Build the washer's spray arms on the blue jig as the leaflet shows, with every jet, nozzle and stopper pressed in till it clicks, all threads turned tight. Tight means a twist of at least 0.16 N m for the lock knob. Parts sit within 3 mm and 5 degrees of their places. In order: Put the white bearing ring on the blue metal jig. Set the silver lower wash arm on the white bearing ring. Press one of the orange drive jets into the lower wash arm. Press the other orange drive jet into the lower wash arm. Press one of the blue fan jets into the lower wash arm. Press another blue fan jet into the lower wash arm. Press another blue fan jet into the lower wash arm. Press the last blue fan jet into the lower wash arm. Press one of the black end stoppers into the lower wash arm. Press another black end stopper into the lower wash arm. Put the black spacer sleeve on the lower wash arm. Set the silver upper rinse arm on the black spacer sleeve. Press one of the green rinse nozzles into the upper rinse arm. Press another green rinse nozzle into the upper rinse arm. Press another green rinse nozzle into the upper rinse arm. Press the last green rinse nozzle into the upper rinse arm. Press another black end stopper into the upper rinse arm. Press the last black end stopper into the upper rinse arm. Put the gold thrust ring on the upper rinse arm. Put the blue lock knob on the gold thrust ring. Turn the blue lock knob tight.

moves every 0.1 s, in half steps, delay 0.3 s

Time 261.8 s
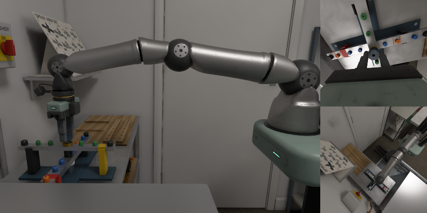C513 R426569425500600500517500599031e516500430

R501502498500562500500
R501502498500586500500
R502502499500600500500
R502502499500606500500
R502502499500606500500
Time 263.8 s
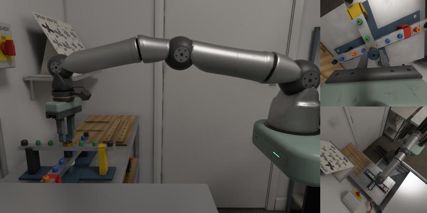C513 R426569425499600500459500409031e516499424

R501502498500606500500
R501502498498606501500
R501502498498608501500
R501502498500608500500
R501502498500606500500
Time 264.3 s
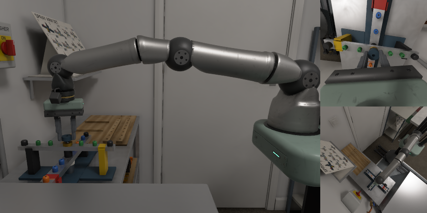C513 R426569425500600500401500487031e516500423

R501502498500606500500
R501502498500604500500
R501502498498592501500
R501502498500576500510
R501502498499544498500
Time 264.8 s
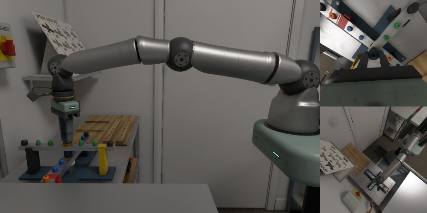C513 R426569425500600500438500578031e516500421

hold
R499500502
R499498502501494502500
R500498500501468502500
R500498500500438500500
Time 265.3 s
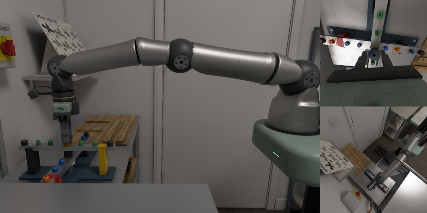C513 R426569424500600500479500598041e516501420

R500502500500414500500
R500502500500400500500
R500498500500394500500
R500500500500394500500
R500500500500394500500
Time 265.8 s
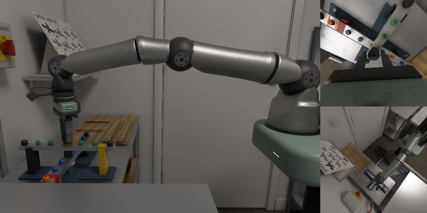C513 R426569425500600500432500574041e516500421

R500500500500394500500
R501500502500394500500
R500500500500394500500
R499500498500394500500
R500500500500392500500
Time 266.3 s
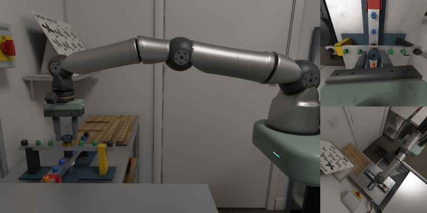C513 R426569425500600500402500481041e516499423

R501500502500394500500
R500500500500394500500
R502500499500394500500
R502500499500394500500
R500500500500394500500
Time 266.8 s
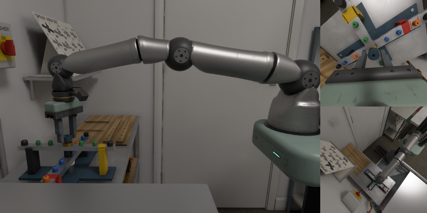C513 R426569425500600500456499410041e516500425

R500500500500394500500
R500500500501394502500
R500500500501394502500
R500500500500394500500
R498500501500394500500
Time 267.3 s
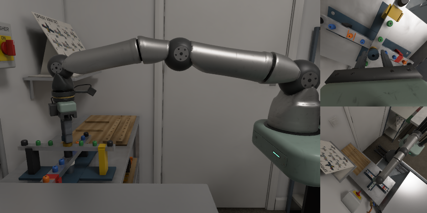C513 R426569425500600499562500422041e516500426

R500500500500394500500
R500500500500394500500
R500500500501394502500
R500502500501392502500
R500498500500394500500
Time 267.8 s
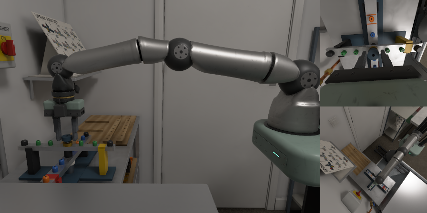C513 R426569425500600499599500512041e516500428

R498500501500396500500
R500500500500408500500
R502500499500424500500
R500502500500456500500
hold
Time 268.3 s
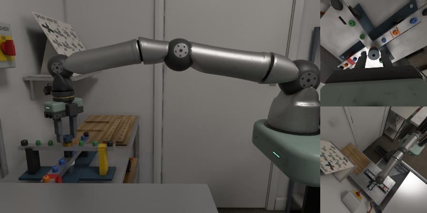C513 R426569425500600500543500590041e516500429

hold
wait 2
R498500501500500500494
hold
R500500500500500500494
hold
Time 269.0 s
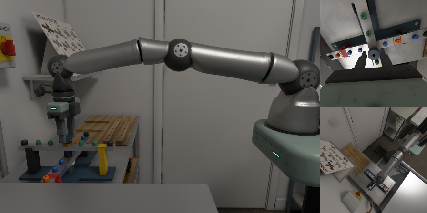C513 R426569425500600500517500599041e516500430

R500498500500506500500
R500498500500532500500
R500498500500562500494
R500498500500586500500
R500498500500600500500
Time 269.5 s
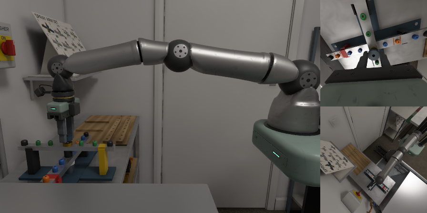C513 R426569425500600500518500598033e516501430

R500498500500604500500
R500498500500606500500
R500498500500608500500
R500498500500608500500
R500498500500606500500
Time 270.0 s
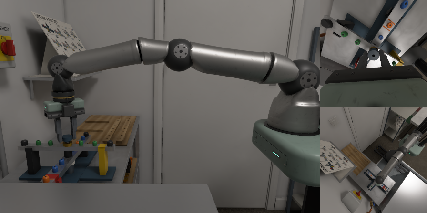C513 R426569425500600500584500554033e516500429

R500498500500606500500
R500498500500606500500
R500498500500606500500
R500498500500608500500
R500498500500606500500
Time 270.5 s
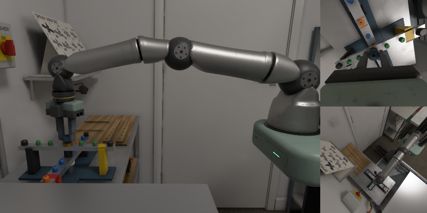C513 R426569425500600500594500466033e516499427

R500498500500606500500
R500498500498606501500
R500498500498606501500
R500498500500606500500
R500498500500606500500
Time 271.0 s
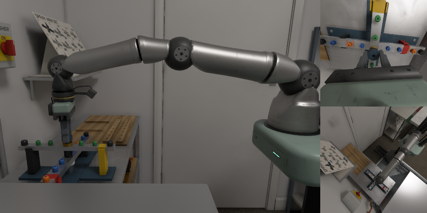C513 R426569425500600500520500402033e516499425

R500498500498606501500
R500498500498608501500
R500498500500608500500
R500498500500606500500
R500498500500606500500
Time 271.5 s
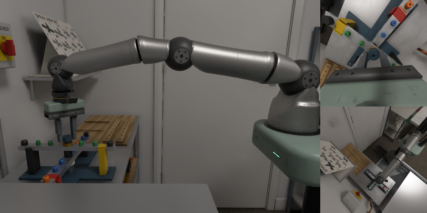C513 R426569425500600500427500432033e516499423

R500498500500606500500
R500498500500606500500
R500498500500606500500
R500498500500606500500
R500498500500594500500
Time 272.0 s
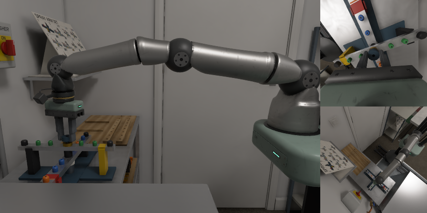C513 R426569425500600500404500528033e516500422

R500498500500576500510
R500498500500542500508
R500498500500514500500
hold
R500502500500494500500
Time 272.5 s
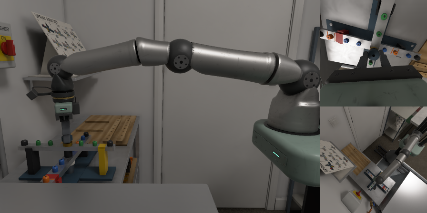C513 R426569425500600500467500594033e516501421

R500502500500468500500
R501500502500438500500
R501500502500414500500
R500500500500400500500
R499500498500394500500
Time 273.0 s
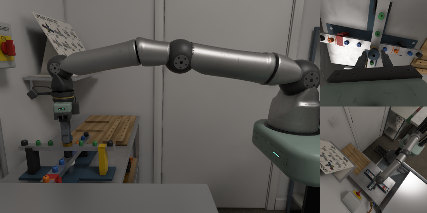C513 R426569425500600500469500595041e516501421

R500500500500392500500
R500500500500394500500
R500500500500394500500
R502500499500394500500
R502500499500394500500
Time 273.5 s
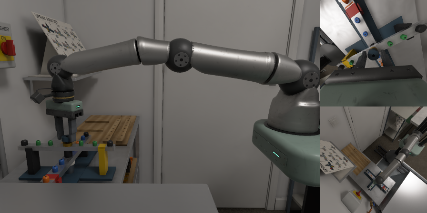C513 R426569425500600500409500540041e516500422

R500500500500394500500
R500500500500394500500
R500500500500394500500
R500500500500394500500
R501500502500394500500
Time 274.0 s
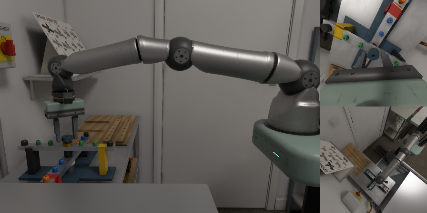C513 R426569425500600500418500443041e516499424

R500500500500394500500
R500500500500394500500
R500500500502394499500
R500500500502394501500
R500500500500392500500
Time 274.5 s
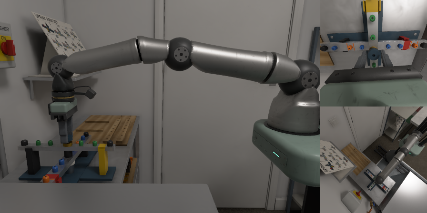C513 R426569425500600499506499400041e516500426

R500500500500394500500
R500502500500394500500
R502498499500394500500
R500500500500394500500
R500500500500394500500
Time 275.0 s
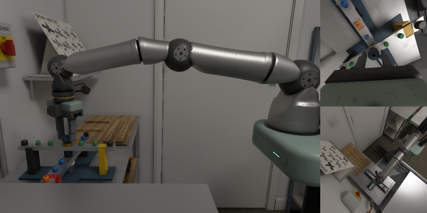C513 R426569425500600500593500462041e516500427

R500500500500394500500
R500500500501392502500
R500500500501396502500
R500500500500408500500
R498500501500426500500
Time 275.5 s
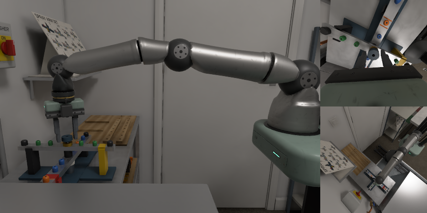C513 R426569425500600500580500560041e516500429

R500500500500456500500
hold
hold
hold
hold
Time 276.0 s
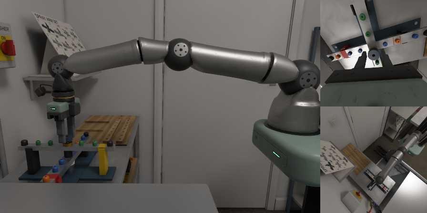C513 R426569425500600500519500598041e516500430

R500500500500500500494
hold
R500500500500500500494
hold
R500500500500506500494
R500500500500532500500
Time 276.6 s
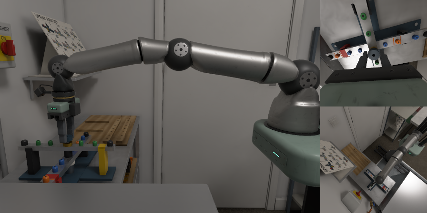C513 R426569425500600500517500599035e516500430

R500500500500562500500
R500500500500586500500
R500500500500600500500
R500500500500606500500
R500500500500606500500
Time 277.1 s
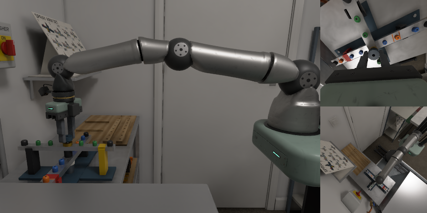C513 R426569425500600500533500594032e516500430

R500500500500606500500
R500500500500606500500
R500500500500606500500
R500500500500606500500
R500500500500606500500
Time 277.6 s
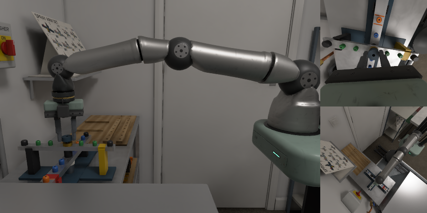C513 R426569425500600500599500516032e516499428

R500500500498606501500
R500500500498606501500
R500500500500606500500
R500500500499608498500
R500500500500606500500
